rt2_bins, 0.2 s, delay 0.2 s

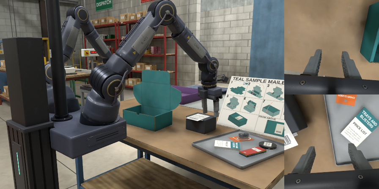R 479 -428 140, 10 -4 -99, -37 -93 0, 63. L 450 203 147, 10 0 -99, 1 -100 0, 38. Base. Camera -543 -927 443, 73 66 -19, 67 -74 -2

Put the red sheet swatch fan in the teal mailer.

0 121 92 126 128 128 127 108 128 128 128 128 128 128 167 128 128 128
